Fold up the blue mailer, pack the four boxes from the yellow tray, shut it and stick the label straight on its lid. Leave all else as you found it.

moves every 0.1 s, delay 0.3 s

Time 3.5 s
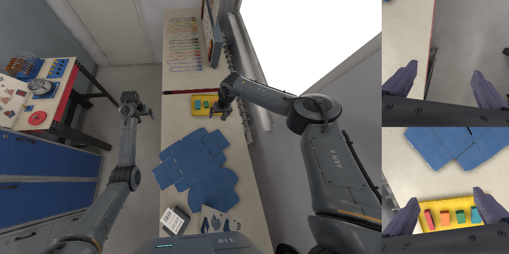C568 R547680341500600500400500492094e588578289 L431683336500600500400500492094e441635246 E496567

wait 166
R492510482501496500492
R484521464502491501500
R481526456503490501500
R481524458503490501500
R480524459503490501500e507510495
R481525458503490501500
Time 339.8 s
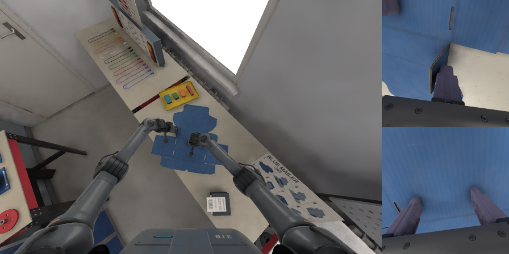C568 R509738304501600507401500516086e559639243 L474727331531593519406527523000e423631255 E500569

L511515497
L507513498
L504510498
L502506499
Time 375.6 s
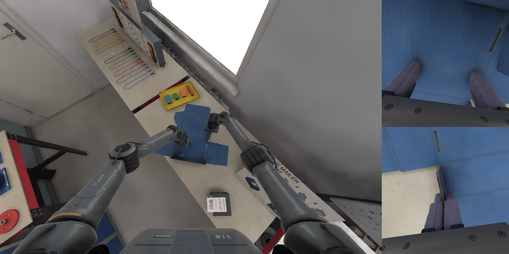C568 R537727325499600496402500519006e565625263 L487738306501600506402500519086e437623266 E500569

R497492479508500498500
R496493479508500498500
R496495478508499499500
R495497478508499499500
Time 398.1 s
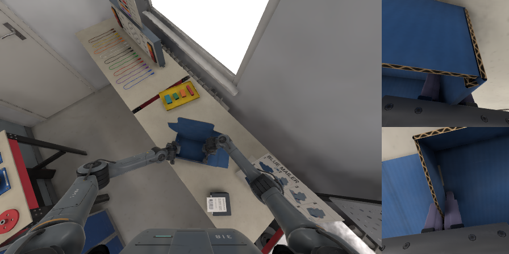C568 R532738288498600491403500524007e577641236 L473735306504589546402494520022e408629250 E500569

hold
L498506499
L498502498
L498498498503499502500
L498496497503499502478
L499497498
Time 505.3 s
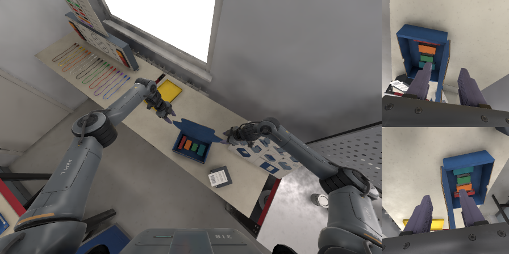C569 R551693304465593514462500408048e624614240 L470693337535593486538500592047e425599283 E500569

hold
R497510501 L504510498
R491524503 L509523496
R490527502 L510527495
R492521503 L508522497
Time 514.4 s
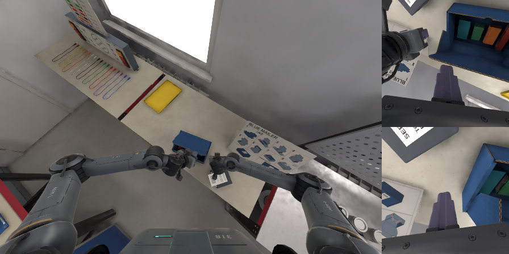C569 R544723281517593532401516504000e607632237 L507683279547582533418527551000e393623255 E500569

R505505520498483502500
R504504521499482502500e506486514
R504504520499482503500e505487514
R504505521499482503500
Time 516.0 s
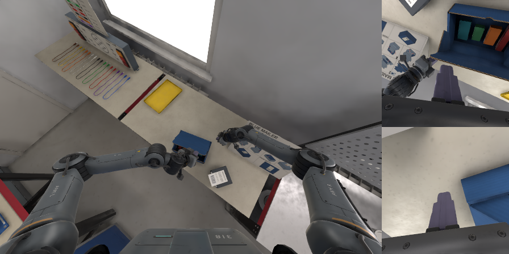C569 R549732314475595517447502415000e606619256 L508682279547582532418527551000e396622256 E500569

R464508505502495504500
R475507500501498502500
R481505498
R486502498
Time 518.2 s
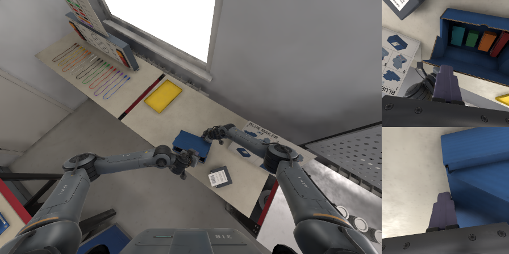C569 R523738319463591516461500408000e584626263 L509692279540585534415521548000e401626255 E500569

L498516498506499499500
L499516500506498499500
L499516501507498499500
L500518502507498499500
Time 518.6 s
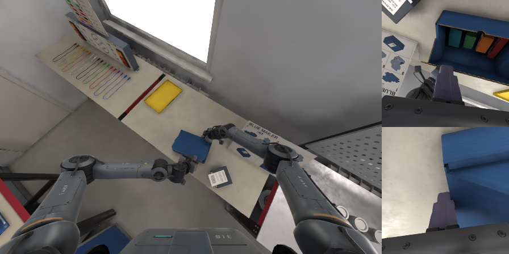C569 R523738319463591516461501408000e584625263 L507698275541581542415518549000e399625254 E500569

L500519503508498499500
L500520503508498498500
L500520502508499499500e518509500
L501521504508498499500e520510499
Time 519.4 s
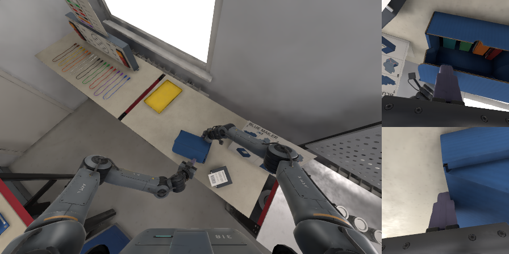C569 R521739320463592516462500408000e583626264 L505713274540571558413511547000e408632255 E500569

L507512517489499506500
L507506516485499507500
L505503514485500506500
L501501509490500504500
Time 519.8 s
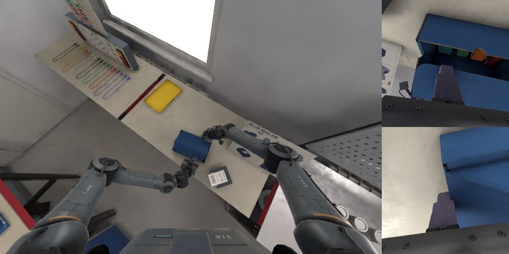C569 R523738319463592516461500408000e584625263 L509721279536574557411508545000e413634253 E500569

L500500502
hold
hold
L495489490501500499500e490494502
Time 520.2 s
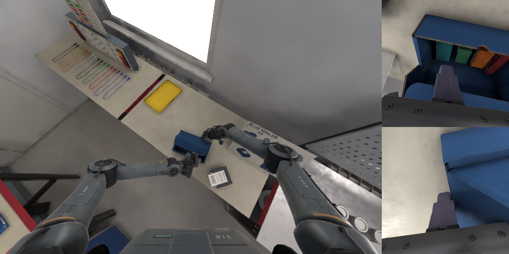C569 R523738319463592516461500408000e584625263 L511723284529586543410509543000e414636251 E500569

L491478480503500499500
L490471479
L492469481499501501540
L493470485498502502540
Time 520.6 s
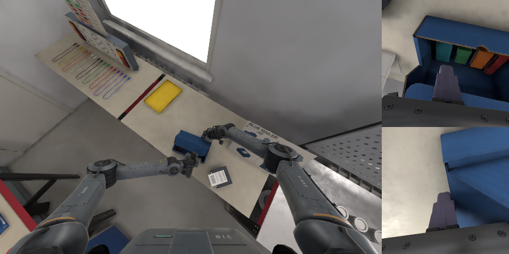C569 R523738319463592515462500408000e584625263 L510721282529586542410509543000e412635251 E500569

L495476486499505503540e489496498
L497484490501510505540
L497491495502514506540
L498495495502516507531
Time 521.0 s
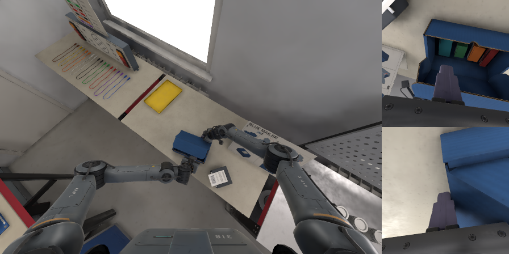C569 R523738319463592515462500408000e584625263 L506708275529586542411508544000e404632250 E500569

L498495495503517507500
L499494495503517507500
L498495495502516507500
L499495495502516507500e503496508
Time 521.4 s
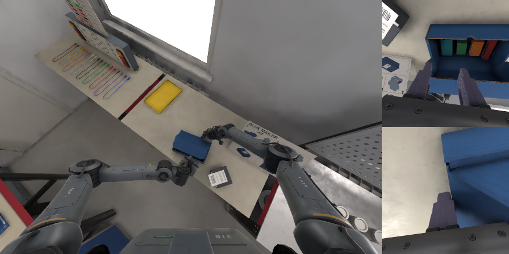C569 R523738319463592516462500408000e584626263 L505703271529587539421500561053e402630251 E500569

L498495496503516507500
L498495497503516507500
L499496497502516507500
L501496502502516507500
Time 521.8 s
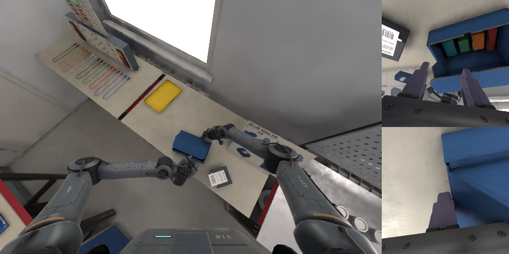C569 R523738319463591516461500408000e584626263 L504700269530589535439489579055e403628254 E500569

L503496507502516507500
L505497511503516508500
L506498515503516508500
L507498516502516507500e518490518
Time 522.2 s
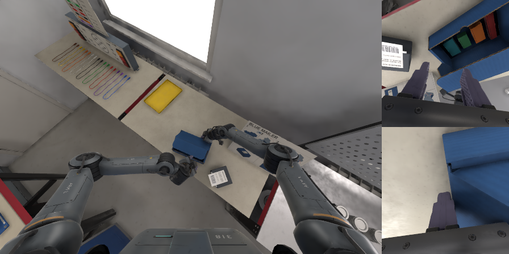C569 R523738318463592516462500408000e584626263 L504698269528590532462480590055e405627257 E500569

L506498517502516507500
L506498516503516508500
L507498516503516508500
L507498516502516507500
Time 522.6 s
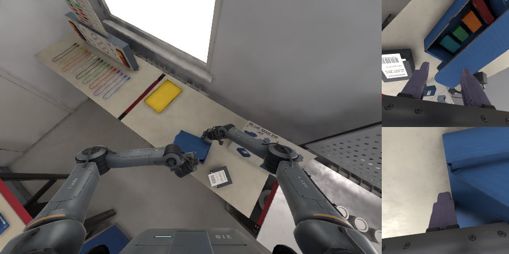C569 R523738318463591516461500408000e584626263 L507697275526592529488474596055e412624264 E500569

L506498517502516507500
L506498517503516508500
L507498515503515507500
L504499509501509504500
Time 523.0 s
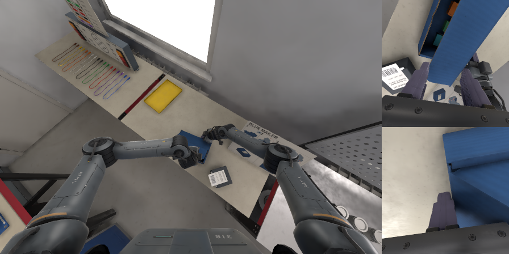C569 R523738318463591516461500408000e584626263 L510696282522594526515470594055e419619270 E500569

hold
L500500500
hold
L500501500
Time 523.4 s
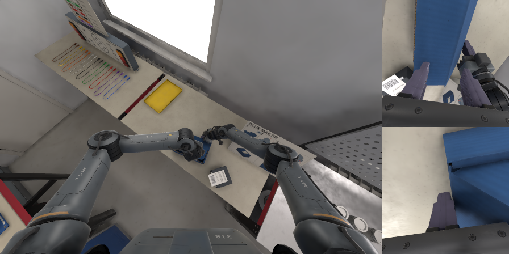C569 R523738318463591516461500408000e584626263 L512695288518595525536469588055e425615275 E500569

L500509499
L499517498501500500500
L499521496502500499500
L498521495504500498500
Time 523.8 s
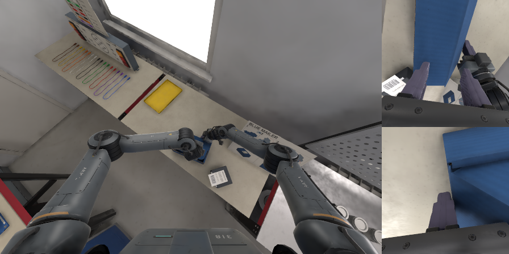C569 R523738318463591516461500408000e584626263 L512696288518595525536469588055e425615275 E500569

L498522496505500498500e495504496
L499522498505500498500
L500521501506500497500
L500522500507500497500
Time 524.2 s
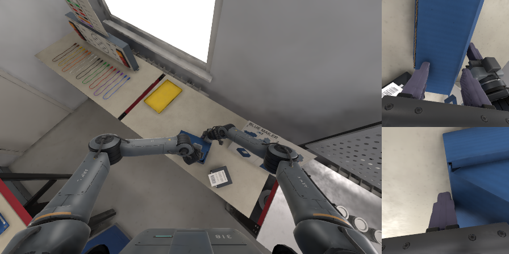C569 R523738318463591516461500408000e584626263 L511705286520594529536465587055e424619272 E500569

L501521502509500497500
L502519505510500496500
L503517506510500496500
L503515508509500496500
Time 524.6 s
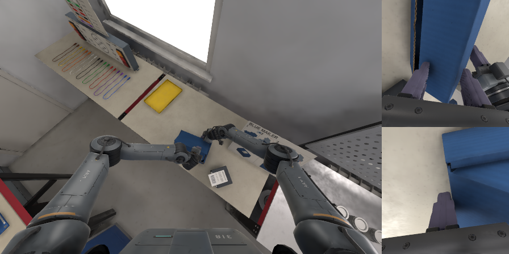C569 R523738318463591516461500408000e584626263 L511714286523590538534456583056e422620271 E500569

L502510506506500497500
hold
hold
hold
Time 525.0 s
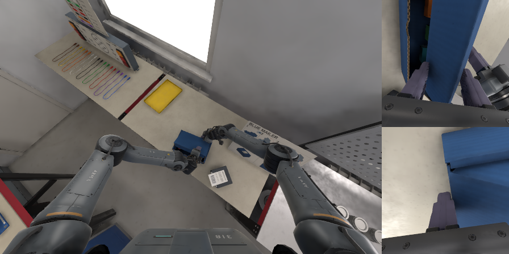C569 R523738319463591516461500408000e584626263 L512721289528582549532444576056e426620271 E500569

L500506500
L499511498500501500500
L498514497
L498514497499501500500
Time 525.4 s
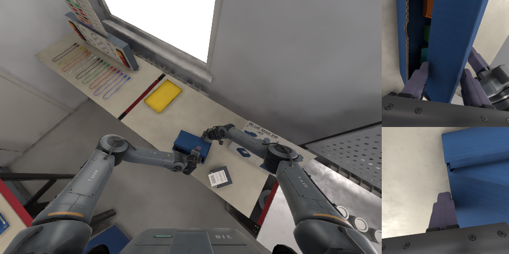C569 R523738319463591516462500408000e584626263 L512722289528582550531443576056e427620271 E500569

L498512498496500502500
L498508498492500504500
L499505499488500506500e501503497
L499503500486499507500
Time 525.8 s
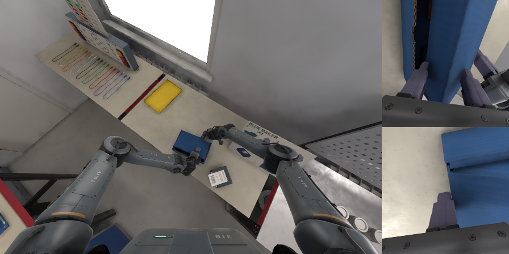C569 R523738319463591516462500408000e584626263 L512727287529582550533443575057e428622270 E500569

L500501500485499508500
L499501498485499508500
L499501499490499505500
hold
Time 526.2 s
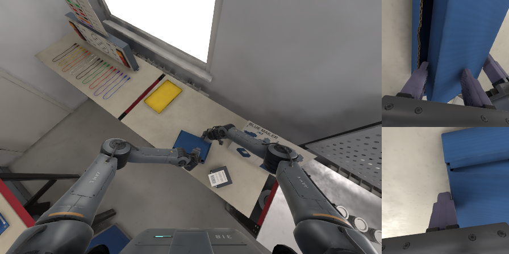C569 R523739319463591516462500408000e584626263 L511728287521591536536459584057e429624269 E500569

hold
L498503497498500501525
L497504495497500501500
L496505493496500501500
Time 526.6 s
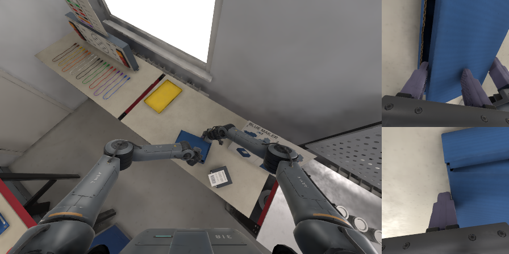C569 R523739319463591516462500408000e584626263 L511728287515595527538470587057e432625268 E500569

L497505492496500501500
L498504494497500501500
L498505494497500501500
L498507494
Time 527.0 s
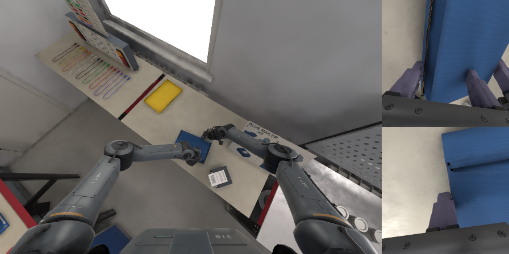C569 R523739318463591516462500408000e584626263 L510730285514596523538473588082e432626268 E500569

L499507495
L499509496
L499511497
L500511497
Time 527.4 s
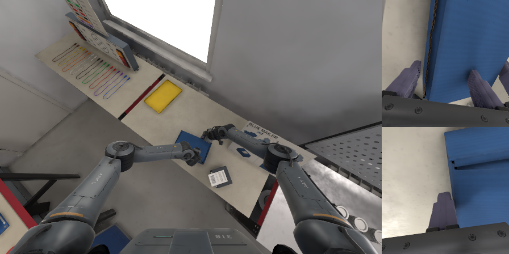C569 R523739318463591516461500408000e584626263 L509731283513597521538475589083e432626267 E500569

L500511497
hold
L500503498
hold
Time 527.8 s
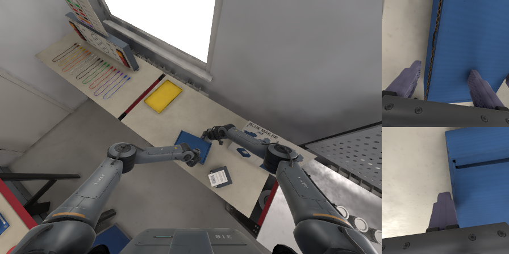C569 R522739319463591516461500408000e584626263 L509736283513597521538475589083e433628266 E500569

hold
R512487499502500498500 L499487499
R524473498503501497530 L499473499499501500460e490490509
R528469498503503497500 L501470498501503498460
R521472495502505497500 L499475493502505495460
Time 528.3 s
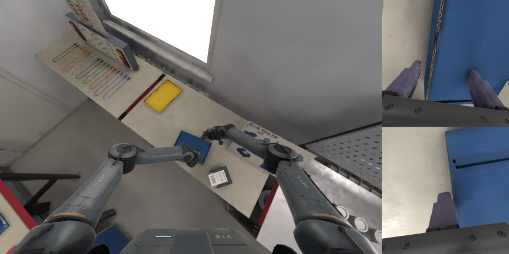C569 R523739318463591516461500408000e584626263 L509737282513597521538475589082e434628265 E500569

R511480489500509498500e524489493 L495482486503509492500
R505485487499514500500 L495486482505512490460
R501488486498517501500 L495488480506513489465
R500490484498517501500 L495488479505514488500
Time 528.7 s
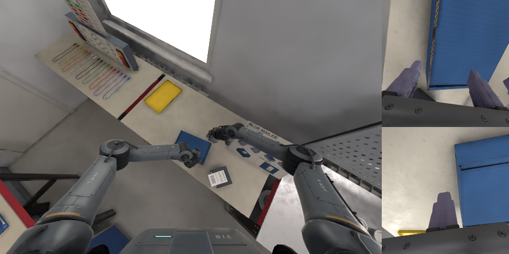C569 R533726317468592521458506410000e600620260 L509725280517596522541473587075e427624268 E500569

R500490485498517501500 L495488479505514487500
R500489485498518501500 L497489480506514487500
R500490484498518501500 L499491479506514488500e476500488
R500490484498517501500 L500493479505513488500e474508479
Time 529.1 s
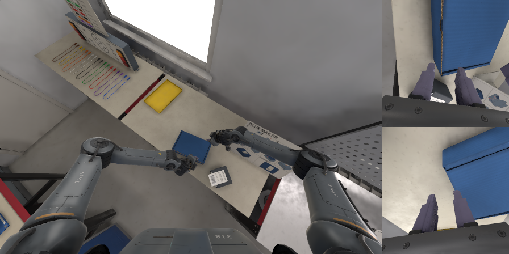C569 R534720311473593526438504422030e607619255 L507719272537590523552459575030e413619269 E500569

R500489485498517501500 L501496479505513488500e478511477
R500489484497518501500 L504498480506514488500e486509482
R501490485498518501500 L506501480506514488500e490510482
R500491486498516500500 L507503480506514488500e495512483
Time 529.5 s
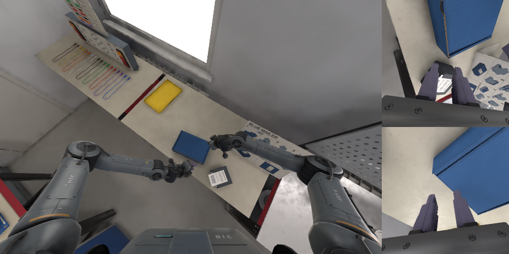C569 R534715304479593530419501442030e611620250 L506715263557580520557444560026e402618263 E500569

R500494491499510500500 L509506479505513488500e502511489
L511507481505513488500e508512494
L513508481506514488500e508515489
R500500500 L513509480506514488500e510516488
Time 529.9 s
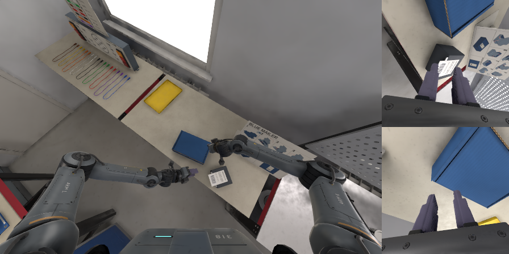C569 R534711297486594531406498465030e612622247 L508716254574566513557429542026e397623256 E500569

L511510480505513488500
L512511482505513488500
L514514487504510489500
L517517492504507490500
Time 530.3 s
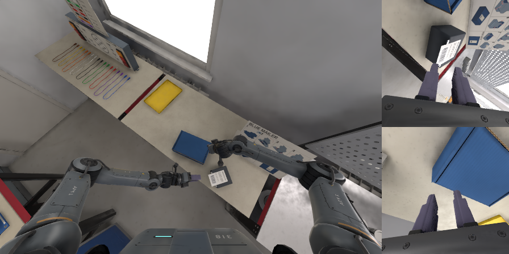C569 R534710297487594532405498468030e612622246 L513719245586551501549416524026e401629251 E500569

L519520498504504491500
L518521503503501492500
L511514503
hold
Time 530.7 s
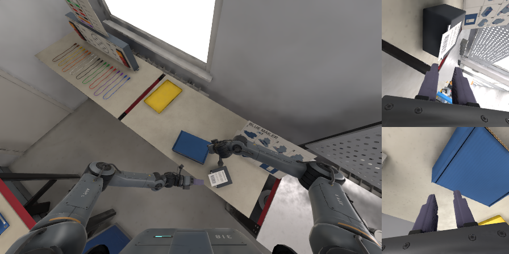C569 R534710296487594532405498468030e612622246 L519725239593536490537408511026e411636248 E500569

hold
L499500501500500500500
hold
hold
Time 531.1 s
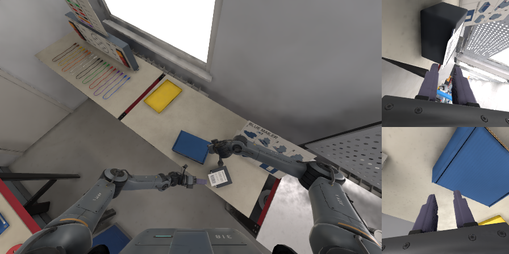C569 R534710297487594532405498468030e612622246 L525731240595529490530405508026e420642243 E500569

hold
hold
R500500499
R499500499
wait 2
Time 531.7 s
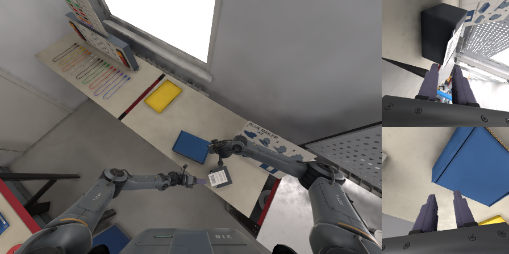C569 R534710297487594532405498468030e612622246 L524731240595529490530405508026e420642243 E500569

hold
L509504503
L517507505
L520506504
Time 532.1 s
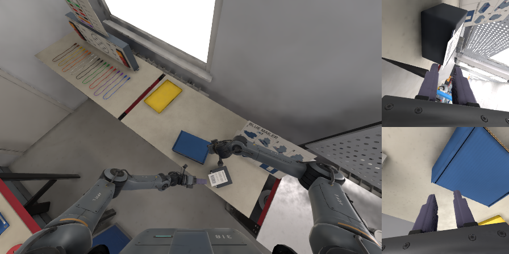C569 R534710296487594532405498468030e612622246 L524731240595529490530405508026e420642243 E500569

L515506504
L512504504
R500500500 L511502504
hold
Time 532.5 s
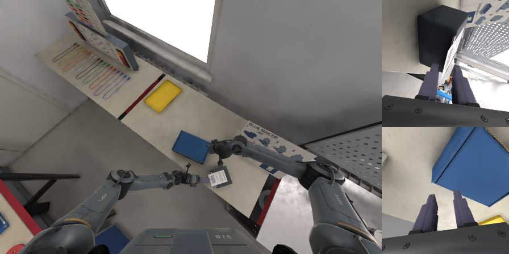C569 R534710296487594532405498468030e612622246 L531734242595529489530405508026e426644242 E500569

L501501500
hold
L500500500500500500474
hold
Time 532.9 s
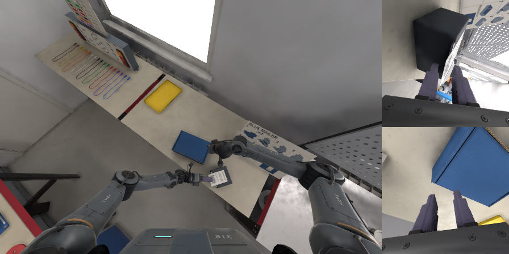C569 R534710296487594532405498468030e612622246 L534734243595529490530405508026e431645241 E500569

L500500500
hold
hold
hold
R501500500499500500500 L497504499500499500500
